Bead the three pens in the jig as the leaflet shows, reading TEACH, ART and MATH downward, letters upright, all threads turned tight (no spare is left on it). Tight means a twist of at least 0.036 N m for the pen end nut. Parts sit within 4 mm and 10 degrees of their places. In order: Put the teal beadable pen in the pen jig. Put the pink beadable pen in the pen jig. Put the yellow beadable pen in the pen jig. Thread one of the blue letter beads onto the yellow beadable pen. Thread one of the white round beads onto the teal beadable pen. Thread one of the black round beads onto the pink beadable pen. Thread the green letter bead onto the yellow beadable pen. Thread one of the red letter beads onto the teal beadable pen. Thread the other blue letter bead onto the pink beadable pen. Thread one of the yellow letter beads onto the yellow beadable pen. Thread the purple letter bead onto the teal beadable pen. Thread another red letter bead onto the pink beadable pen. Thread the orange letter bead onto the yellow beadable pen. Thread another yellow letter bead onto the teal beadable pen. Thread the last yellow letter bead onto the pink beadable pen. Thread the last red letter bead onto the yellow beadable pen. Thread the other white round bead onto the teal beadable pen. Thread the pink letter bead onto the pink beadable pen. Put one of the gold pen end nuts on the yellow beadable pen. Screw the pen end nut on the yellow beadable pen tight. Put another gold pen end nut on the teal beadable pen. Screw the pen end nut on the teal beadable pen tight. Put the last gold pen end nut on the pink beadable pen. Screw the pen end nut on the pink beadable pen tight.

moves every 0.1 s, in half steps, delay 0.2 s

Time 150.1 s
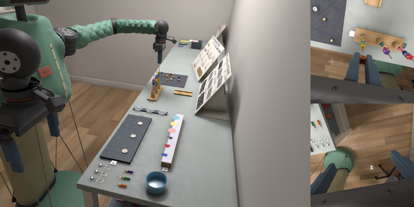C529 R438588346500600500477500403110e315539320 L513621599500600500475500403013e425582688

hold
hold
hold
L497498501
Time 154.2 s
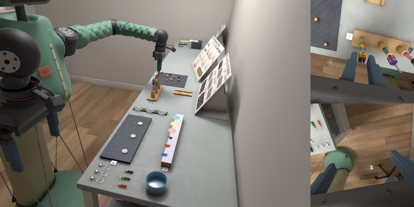C529 R438588346500600500477500403110e315539320 L513632600500600500476500403022e424583689

L514464528500498500500
L528494554500496500500
L538518574500492500500
L544536583500488500500
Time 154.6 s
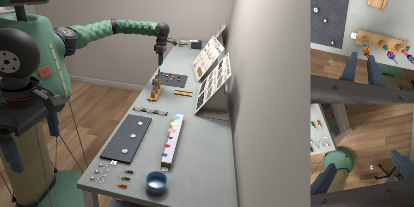C529 R438588346500600500477500403110e315539320 L516623604500600500477500403022e424582689

L545546585500486500500
L546550583500482500500
L544552583501480498500
L542552580501482498500
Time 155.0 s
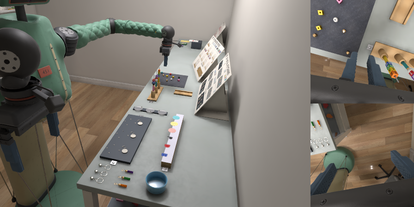C529 R438588346500600500477500403110e315539320 L526632622499600499486499401022e420582690

L541556577501482498500
L543558578503484499500
L539560572502486501500
L537560565500490500500
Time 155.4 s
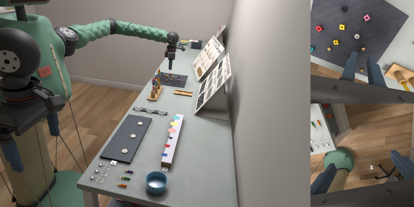C529 R438588346500600500477500403110e315539320 L535645639500600499500499400022e420583690

Re509498499 L527558551501494498500e522508493
L514546528
L506532513
hold
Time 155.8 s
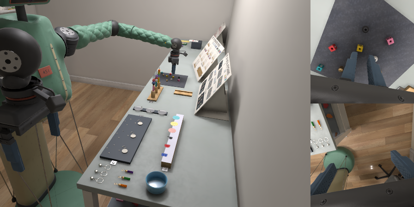C529 R439588347500600500477500403110e315539320 L542657652499600499507499400022e423585689

hold
hold
hold
hold
hold
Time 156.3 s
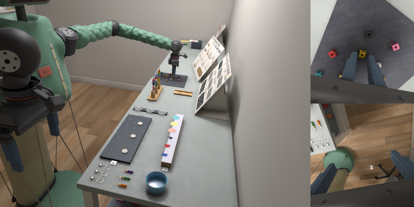C529 R439588346500600500477500403110e315539320 L543661653500600500507500400022e423585689

L497496497
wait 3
L500508500500504500500
L500518500500506500500
L500522500
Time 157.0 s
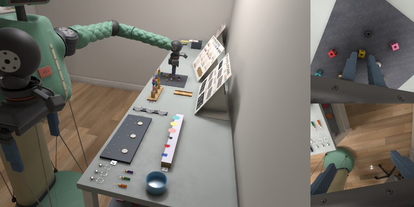C529 R438588346500600500477500403110e315539320 L543661652500600500507500400022e423585689

L498518499
L498510499
hold
hold
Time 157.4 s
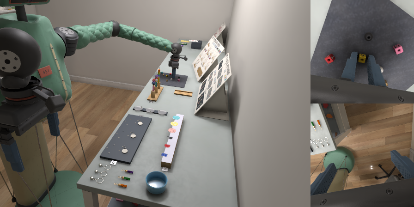C529 R439588346500600500477500403110e315539320 L543666653500600500504500400022e424586689

L497496497501500498488
hold
L498496499
hold
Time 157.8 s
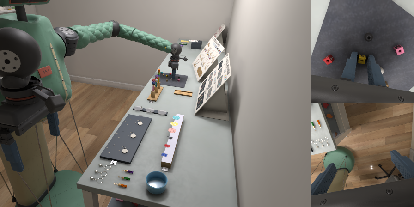C529 R438588346500600500477500403110e315539320 L543666653500600500504500400013e424586689

L498492499
L496476499500500500497
L494454494500500500505
L486436474500502500500
L476424452500504500500
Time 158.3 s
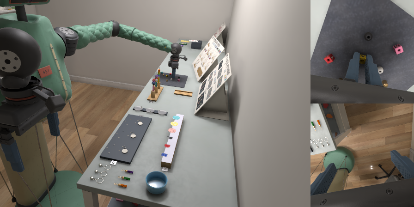C529 R439588347500600500477500403110e315539320 L543663653500600500504500400013e423585689

L467426436502506501500
L461430423499508502500
L458436418499510502500
L458440418500512500500
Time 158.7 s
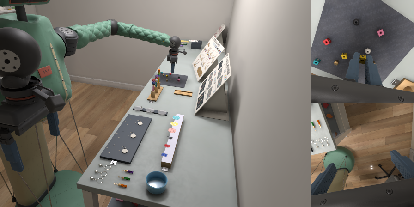C529 R438588347500600500477500403110e315539320 L539650644501600500501500400013e421584690

L457442416500514500500
L458448418499514502500
L457450416499514502500
L456450411497514501500
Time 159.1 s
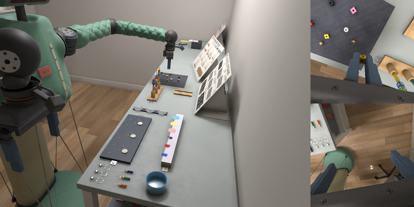C529 R438588346500600500477500403110e315539320 L530637626501600501492501400013e421582690

L456452413498512499500
L456454413500512500500
L454458411499510502500e546502484
L456462411499508502500e550500483
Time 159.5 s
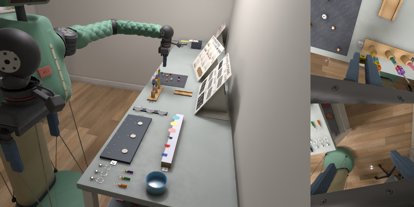C529 R438588346500600500477500403110e315539320 L520626605501600500481500402013e426583688

L459468421500506500500
L465482435
L476502458
L489516482
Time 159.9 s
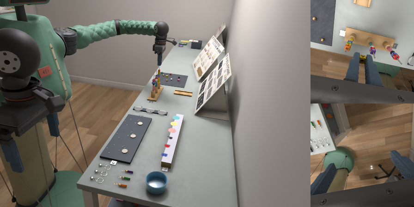C529 R439588346500600500477500403110e315539320 L511619587501600501476501403013e435583684

L496514499
L497504501
hold
hold
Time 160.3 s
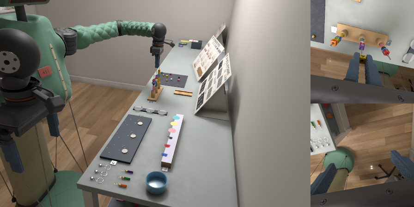C529 R438588346500600500477500403110e315539320 L509621582500600501476501403013e436584684

hold
hold
L497500503
L499500504
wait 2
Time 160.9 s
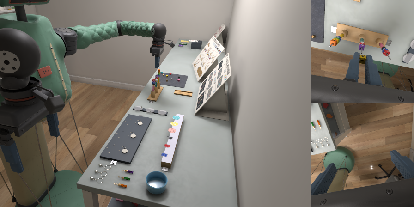C529 R438588346500600500477500403110e315539320 L509621583500600500476500403013e436584684

L497498501
hold
L497500501500502500500
L497504501
L497508501
L497508501498500499500
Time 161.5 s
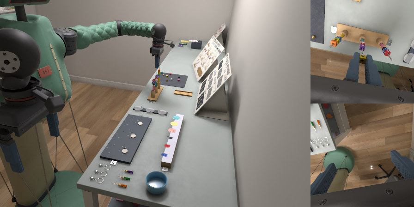C529 R438588346500600500477500403110e315539320 L509622583500600500475500403013e436584684

L497508501
L497510501
L499510502
L499508502
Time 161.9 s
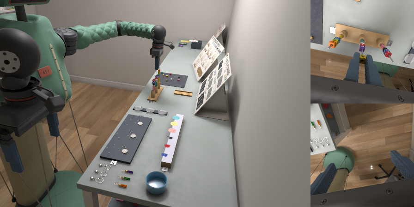C529 R438588346500600500477500403110e315539320 L509624583500600500475500403013e435584684

L497508501
L498510499
L498508499
L497508501
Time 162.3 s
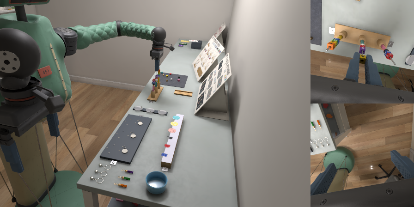C529 R438588346500600500477500403110e315539320 L509627583500600500475500403013e435585684

L497508501
L497508501
L497508501
L497510501
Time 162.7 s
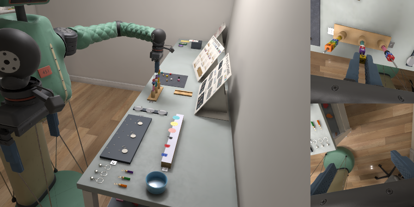C529 R438588346500600500477500403110e315539320 L509629583500600500475500403013e435585684

L497510501
L497508501
L497508501
L497510501
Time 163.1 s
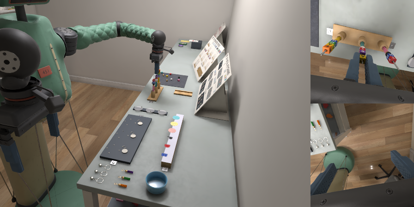C529 R438588346500600500477500403110e315539320 L509632583500600500475500403013e434585685

hold
L498502499
hold
hold
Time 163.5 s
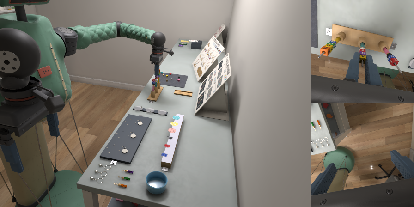C529 R438588346500600500477500403110e315539320 L509634583500600500475500403013e434586685

hold
L499498502500500500510
L499498502500500500509
hold
hold
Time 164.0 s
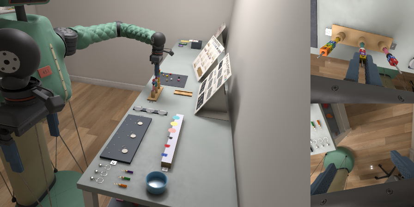C529 R438588346500600500477500403110e315539320 L509634583500600500475500403013e434586685

L497484501
L497462501
L499448508
L504446518
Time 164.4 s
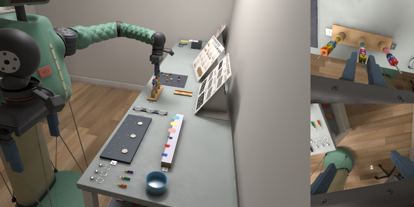C529 R438588346500600500477500403110e315539320 L509633583500600500475500403022e434586685

L510456544500496500500
L523470575500492500500
L528488598500488500500
L530506605500482500500
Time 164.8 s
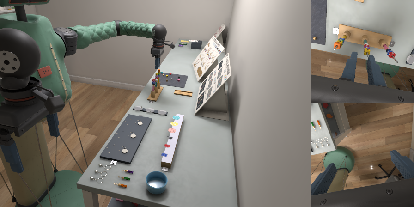C529 R439588346500600500477500403110e315539320 L511622589500600500477500403022e429583687

L530518605500478500500
L530528603502476501500
L530536599502474501500
L528544596501470498500
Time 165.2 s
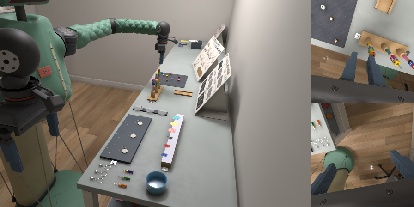C529 R438588346500600500477500403110e315539320 L518624612500600499491499400022e419581691

L527550594501470498500
L526556591501472498500
L525562587501474498500
L523566582502478501500
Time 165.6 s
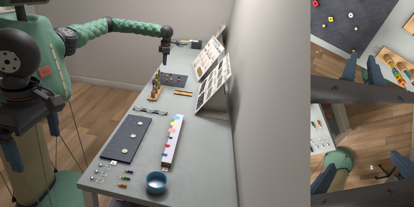C529 R438588346500600500477500403110e315539320 L523633630499600500509500400022e413580692

L522570577502482501500
L521572568501488498500
L514570553501492498500
L507554528
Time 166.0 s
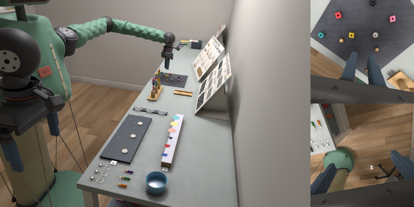C529 R438588346500600500477500403110e315539320 L529648648499600500526500403022e412580693

L501532509
hold
L496498499
hold
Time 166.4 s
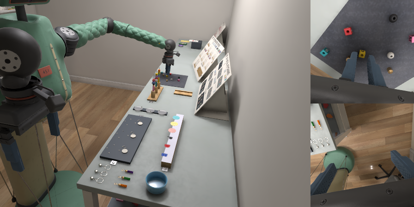C529 R439588347500600500477500403110e315539320 L532661656500600500530500405022e413581692

hold
hold
L499496497
L499494496
hold
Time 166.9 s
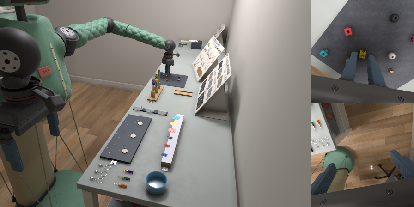C529 R438588346500600500477500403110e315539320 L531661656500600500530500404022e413581692

hold
hold
L496508501
L496520501500502500500
L498524499
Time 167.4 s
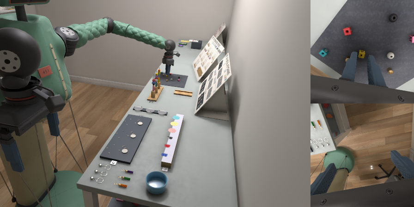C529 R438588346500600500477500403110e315539320 L532661656500600500530500404022e413581692

L498518499
L498510499
hold
L497496497
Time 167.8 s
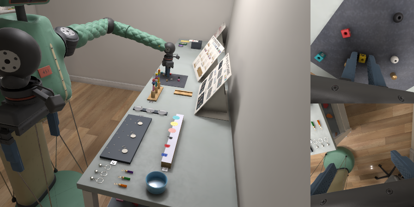C529 R439588346500600500477500403110e315539320 L531666656500600500529500404022e414582692

L497496497500502500488
L498496499
L498496499
hold
